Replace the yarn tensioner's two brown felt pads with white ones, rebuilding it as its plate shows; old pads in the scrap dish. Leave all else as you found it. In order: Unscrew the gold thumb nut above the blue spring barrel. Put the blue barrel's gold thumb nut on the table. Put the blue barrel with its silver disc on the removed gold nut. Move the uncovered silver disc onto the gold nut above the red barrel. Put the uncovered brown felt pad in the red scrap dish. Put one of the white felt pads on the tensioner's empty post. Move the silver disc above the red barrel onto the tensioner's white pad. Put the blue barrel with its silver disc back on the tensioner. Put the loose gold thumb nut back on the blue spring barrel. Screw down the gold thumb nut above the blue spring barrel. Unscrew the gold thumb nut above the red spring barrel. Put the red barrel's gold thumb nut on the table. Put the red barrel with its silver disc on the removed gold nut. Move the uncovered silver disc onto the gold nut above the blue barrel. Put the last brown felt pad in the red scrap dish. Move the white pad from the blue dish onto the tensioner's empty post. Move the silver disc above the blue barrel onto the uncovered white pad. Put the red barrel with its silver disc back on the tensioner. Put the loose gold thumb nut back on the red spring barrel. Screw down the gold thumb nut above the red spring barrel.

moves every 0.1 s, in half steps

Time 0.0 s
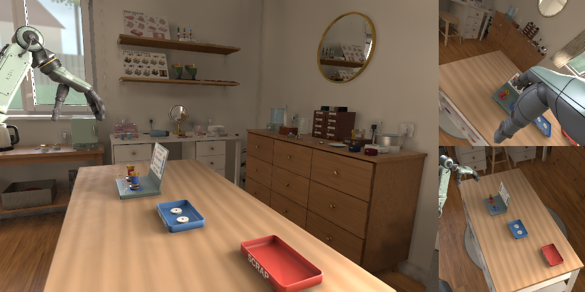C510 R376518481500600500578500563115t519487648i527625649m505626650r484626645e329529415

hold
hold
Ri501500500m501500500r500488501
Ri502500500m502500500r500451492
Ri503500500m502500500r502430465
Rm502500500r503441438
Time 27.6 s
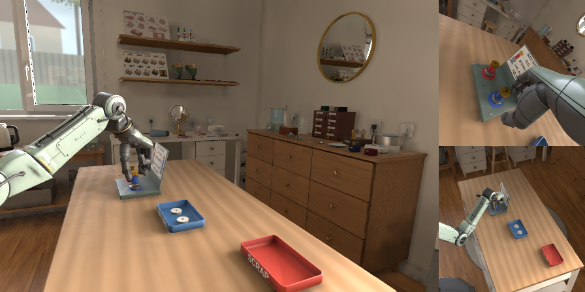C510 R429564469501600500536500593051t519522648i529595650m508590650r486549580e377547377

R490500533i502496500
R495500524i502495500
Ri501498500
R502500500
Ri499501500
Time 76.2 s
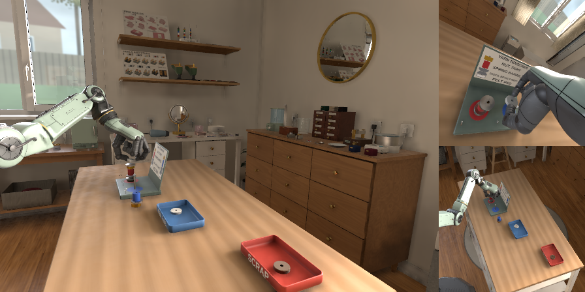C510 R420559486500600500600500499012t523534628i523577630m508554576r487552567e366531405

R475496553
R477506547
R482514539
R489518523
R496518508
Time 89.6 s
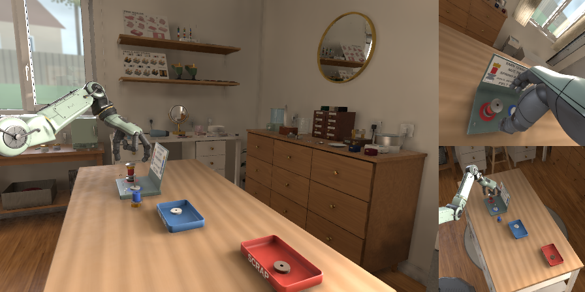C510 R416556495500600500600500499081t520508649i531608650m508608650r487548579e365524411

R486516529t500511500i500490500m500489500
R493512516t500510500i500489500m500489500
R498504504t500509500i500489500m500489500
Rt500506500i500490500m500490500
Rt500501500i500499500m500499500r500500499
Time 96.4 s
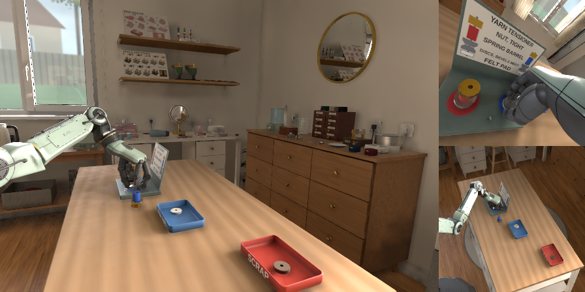C510 R425577476500600500600500498028t520532649i531579650m508579650r486552567e366541393

Rm500497499
hold
Rt500506499i499497499
Rt500502500i500499500m500499500
Rt500499500i500501500m500501500
hold
Rt500499500i500501500m500501500
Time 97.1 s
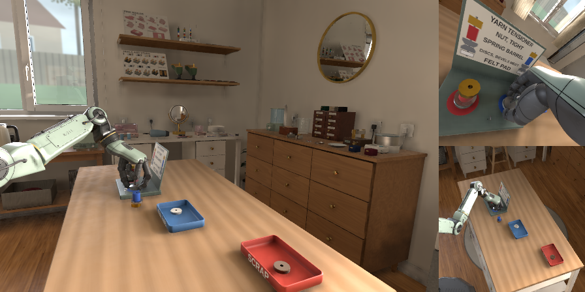C510 R425577475500600500600500498031t520531649i531581650m508581650r486552567e366541393

Rt500499500i500501500m500501500
Rt500497500i500503500m500503500
Rt500493500i500508500m500507500r500498504
Rt500492500i500508500r500497507
Rr500497509
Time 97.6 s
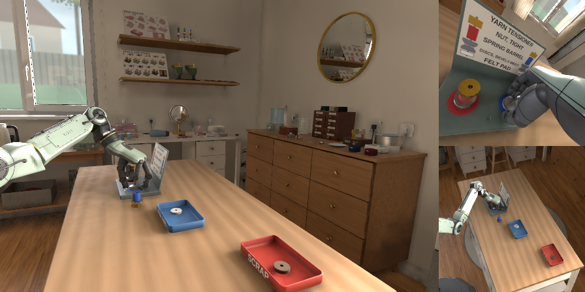C510 R425577475500600500600500498045t519524649i531588650m508587650r487549572e366541393

Rt500499500r500499507
Rt500501500r500499505
R500496500t500502500r500500503
R500480500r500500502
R500460500i500499500
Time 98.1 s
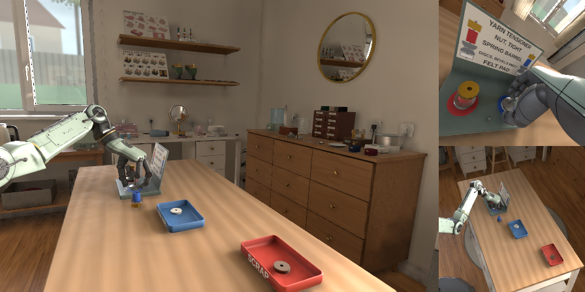C510 R425575476500600500600500498045t520524649i531589650m508588650r487548579e366540394

R500438500i500498500
R500424498500498500500
R505436486500496500500
R512460471500492500500
R517488455500488502500
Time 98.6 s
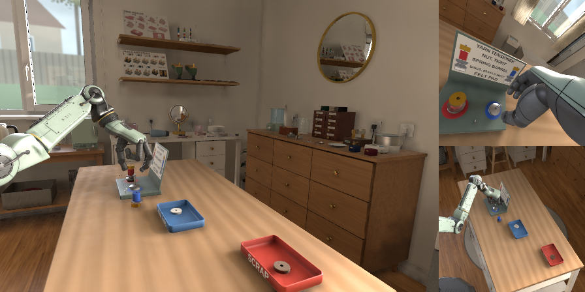C510 R426559472500600501600500502044t520524649i531587650m508588650r487549579e368539395

R521506443500484502500
R526518431498480500500
R531520424498480500500
R526520429500482500500
R521520443500484500500
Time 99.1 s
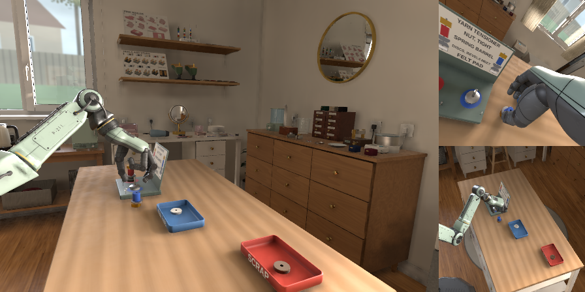C510 R434563453500600500598500521044t520524649i531587650m508588650r487549579e369549379

R514526461500490500500
R509528477500494500500
R505520488
hold
hold
hold
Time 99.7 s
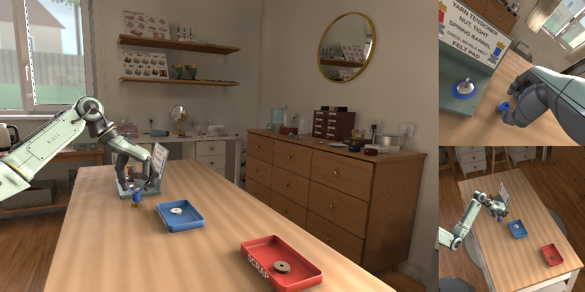C510 R436568448500600500597500525044t520524649i531587650m508588650r487549579e368552372

R498512500
R498524498
R498538498
R500544498
R500540500
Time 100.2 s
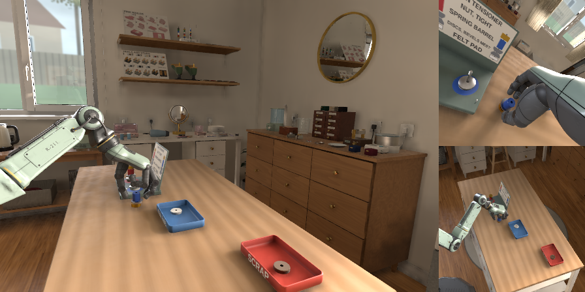C510 R435575448499600500597501525044t520524649i531587650m508588650r487549579e366553369

R500528500
R500514500
hold
hold
hold
Rt500504500i500496500m500496500
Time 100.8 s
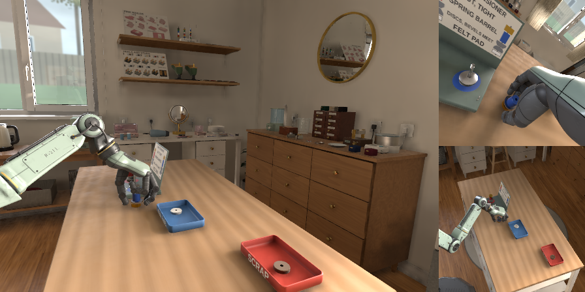C510 R435579448500600500597500525044t520525649i531587650m508588650r487549579e365554368

Rt500507500i500494500m500494500
Rt500505500i500494500
Rt500505500i500494500m500494500
Rt500504500i500495500m500495500
Rt500501500i500499500
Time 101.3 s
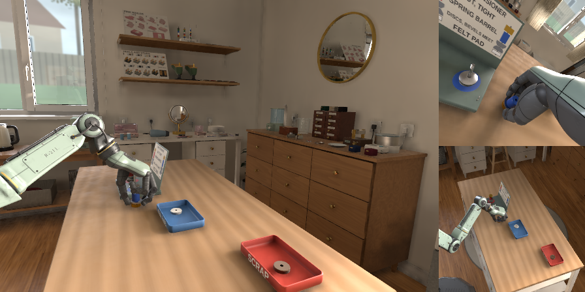C510 R435579448500600500597500525030t520531649i531580651m508580650r487549579e365554368

Rt501518495i499491497m500492496r500500499
Rt503534488i497483494m499485493r500500496
Rt504537486i497481494m499484493
Rt503535487r500500496
Rt503532488r500500497
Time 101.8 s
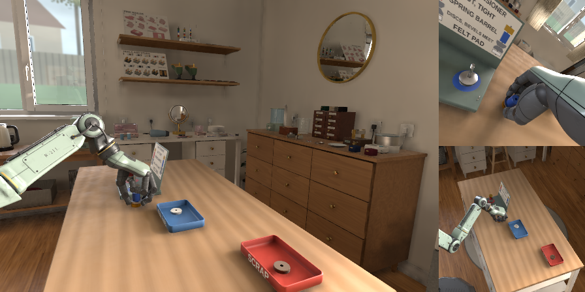C510 R435580448500600500597500525025t520534648i531579650m508578649r487549575e365554368

Rt502530490i498483495m500485495r500500497
Rt502526491i498485495m500487495r500501497
R500498500t501521493i498488496m500490496r500501497
R500494500t501518495i498489497m500491497r500501497
R500484502t501516496i499490498m500492498r500501497
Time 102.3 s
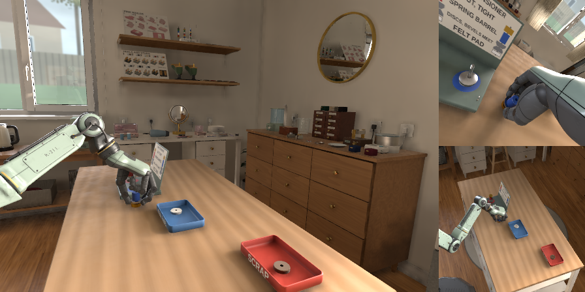C510 R435579448500600500597500525026t520533648i531579650m508578650r487550570e365554368

R498472506500502500500t501517495m500492497
R493464518500506500500r500501498
R488462531500508500500t501516496i498491497m500493497r500501499
R483464545498512500500
R479464557498516500500t501519495i498490497m500492497
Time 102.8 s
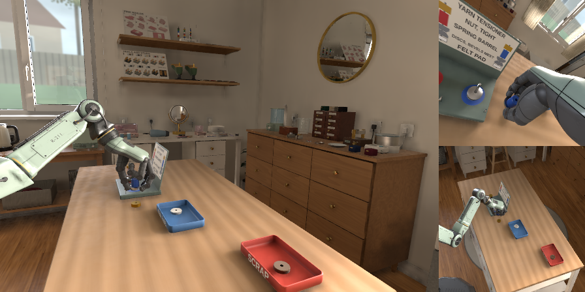C510 R432569456500600500599500517027t520532648i531578650m508578650r486551568e367550376

R476460567500518500500t502522494i498489497m500491496
R474458573500518500500t502524493i498488497m500490496
R474462569500518500500
R479474559500516500500t502523493
R486492541500510500500
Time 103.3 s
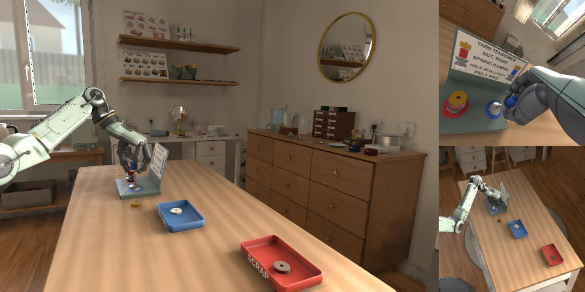C510 R426560474500600499600500500026t520533648i531578650m508578650r486551568e368539395

R493510522502504500500t502521494
R498516508502502500500
Ri498489497m499491497
Rt502520495
R498500498
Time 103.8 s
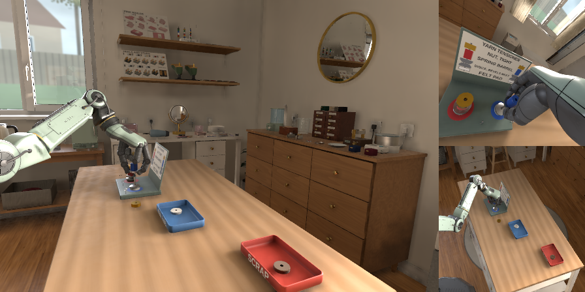C510 R425563476500600500600500499026t520533648i531578650m508578650r486551568e368538397

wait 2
Rt501518495i498490497m500492497
Rm500493497
Rt501517495
R502500500
R502502500
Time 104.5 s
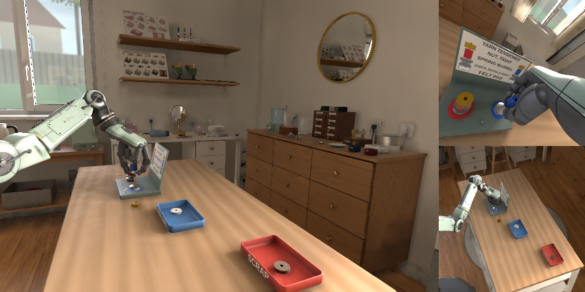C510 R425563476500600500600500499026t520533648i531578650m508578649r486551568e367538397

R500504500t501520494i499489497m500492497
R500504500t502523494i498488497m500491497
R500504500t502523493i498488496
R500504500
R500504498t501521494
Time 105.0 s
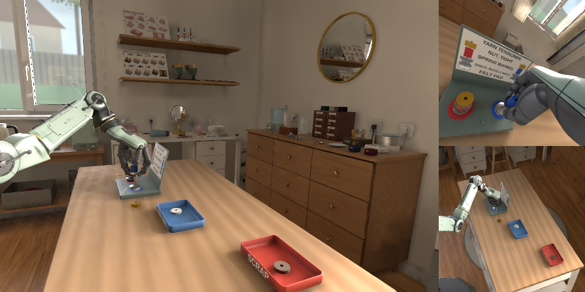C510 R425564476500600500600500499026t520533648i531578650m508578650r486551568e367538396

hold
hold
Rt502523493m500490496
hold
hold
R500506500t501518495i499489497m500492497
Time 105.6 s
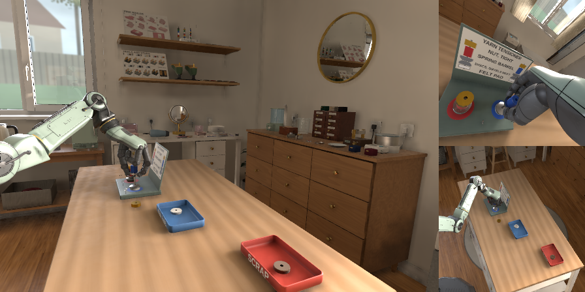C510 R425565476500600500600500499026t519533648i531578650m508578650r486551568e367538396

R500512500t501515496i499491498m500493498
R500512500t501513497i499492498m500495498
R500510500t501511497i498493498
R500518500t501510498m500496499
R500530500t501509498i499494498
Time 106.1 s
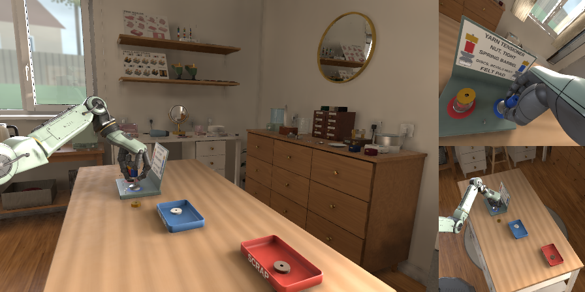C510 R425569476500600500600500499027t519532648i531578650m508579650r486551568e367539395

R500534500m500497499
R500528500i499495499
R498516500t500509498
hold
Rt501508498
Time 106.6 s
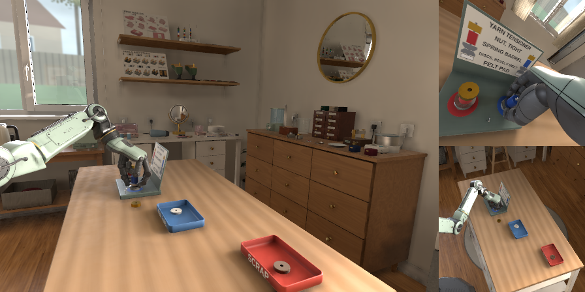C510 R425574476500600500600500499028t519532648i531579650m508579650r486551568e366540394

hold
Rt501506499i500496499m500498499
R500500498t500502500i500499500m500499500
Rt499500500i500501500m500501500
Rt500499500
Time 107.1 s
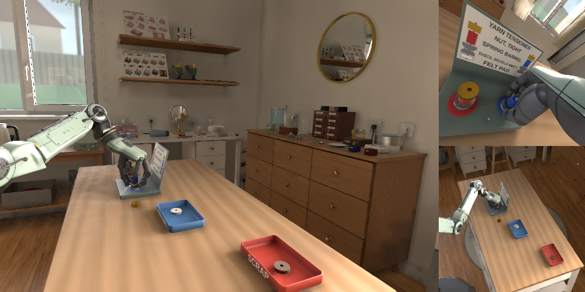C510 R425574476500600500600500499030t519531649i531580650m508580650r486551568e366540394

Ri500501500m500501500
Rt500499500i500501500m500501500
Rt500497500i500503500m500503500
Rt500496500i500506500m500505500r500499503
Ri500505500r500498507
Rt500499500r500497508
R500496500r500498507
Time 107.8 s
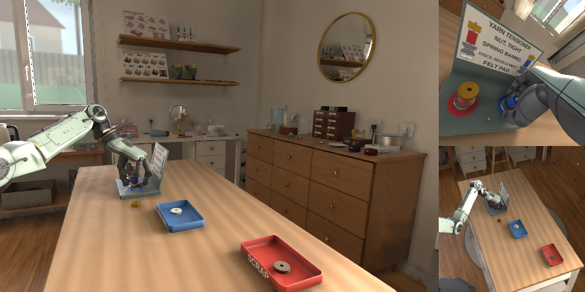C510 R425574476500600500600500499040t519526649i531586650m508585650r487550573e366540394

R500480500r500499505
R500458500
R500438500r500500502
R502430496
R507452480500492500500
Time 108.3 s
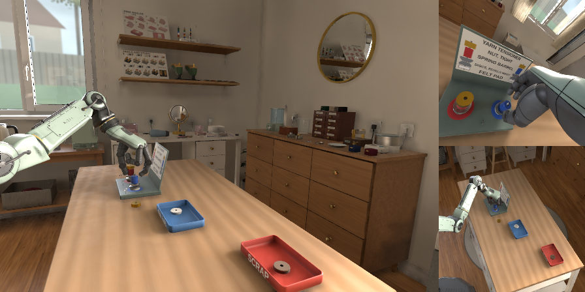C510 R426562475500600500600500499040t519526649i531586650m508585650r487548579e368538397

R514484463498484500500
R519512447498478500500
R524526437500474500500
R524536429500470500500
R526538427500468500500
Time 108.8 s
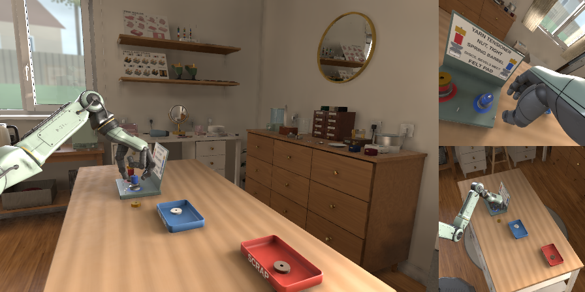C510 R431565461500600500598500521040t519526649i531586650m508585650r487548579e368547382

R522536435500472500500
R517534449500478500500
R512534465500486500500
R507534478500492500500
R505522488
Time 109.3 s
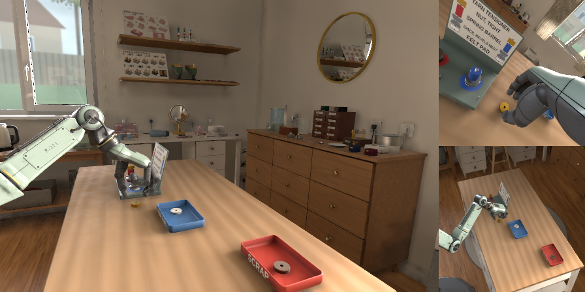C510 R435574448500600500592500539040t519526649i531586650m508585650r487548579e366554367

hold
R500500500500500500500
hold
R498502500
R498512500
R496522502
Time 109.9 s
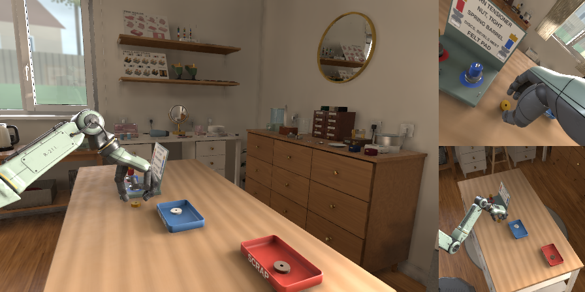C510 R435577448500600500592500539040t519526649i531586650m508585650r487548579e366554366

R496526502
R498524502
R500514500
R500504500
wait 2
Rt501504500i500495500m500496500
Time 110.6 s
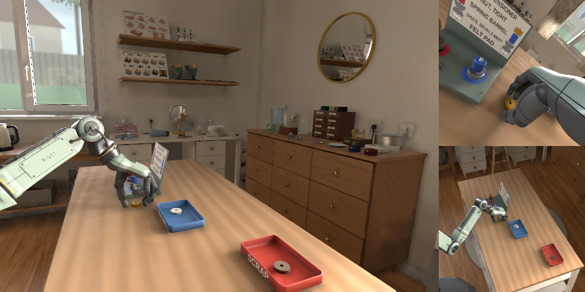C510 R435581448500600500592500539040t519526649i531586650m508585650r487548579e365555365

Rt501507500i500492500m500493500
Rt500510500i500489500m500490500
Rt500511500i500493500
Rt500504500i500493500m500495500
Rt500501499i499497499m500499499
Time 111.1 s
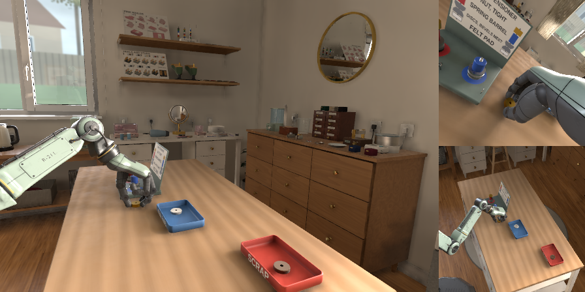C510 R435581448500600500592500539023t519535649i531576651m508577651r487548579e365555365

Rt501505498i499496498m500497498r500501498
Rt501509497i499496498m500497498r500500496
hold
Rt501509498i499495499m500496499r500500496
Rr500500497
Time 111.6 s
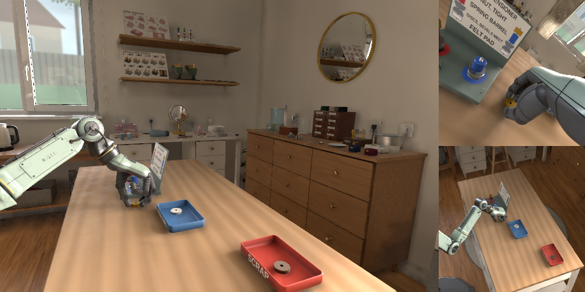C510 R435581448500600500592500539022t519535648i531575650m508576650r487548575e365555365

Rr500500497
Rr500501497
R500498500
R500494500r500501497
R500484500
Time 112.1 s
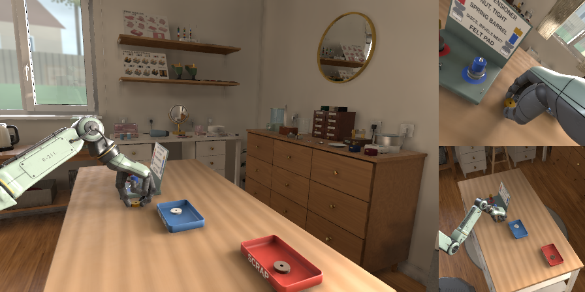C510 R435581448500600500592500539022t519535648i531575650m508576650r487549571e365555365

R500466500r500501497
R498448508500498500500
R493432522500496502500
R486432541498492502500r500502499
R480444561498488500500
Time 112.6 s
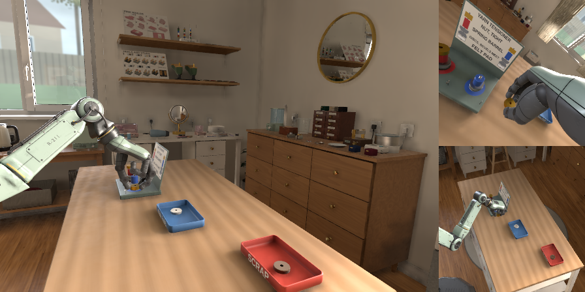C510 R433566453500600500590500543022t519535648i531575650m508576650r486551568e368551373

R476460573500488500500
R473470577500486500500
R476478571500486500500
R478488561502488500500
R483502543502492500500
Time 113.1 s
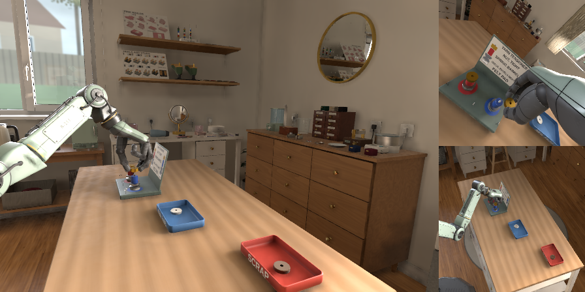C510 R426559472500600499584500553022t519535648i531575650m508576650r486552567e370544386

R493514522
R498518508
hold
hold
hold
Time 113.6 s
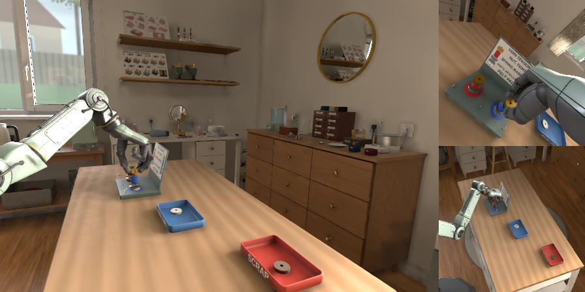C510 R425562476500600500584500555022t519535648i531575650m508576650r486552567e370544387

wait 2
R500500500
R500502502
R500504502
R500504500
R500506498
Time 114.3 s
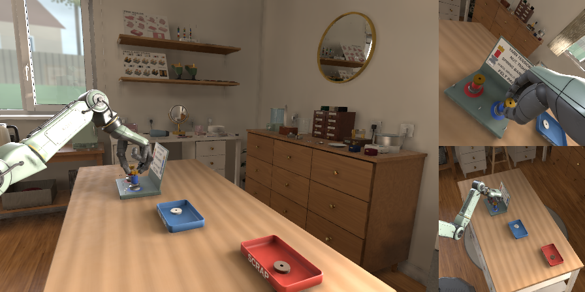C510 R425563476500600500584500555022t519535648i531575650m508576650r486552567e370544386

R500506498500502500500
R500502500500524500500
R500500500500546500500
R500500500500556500500
R500500500500552500500
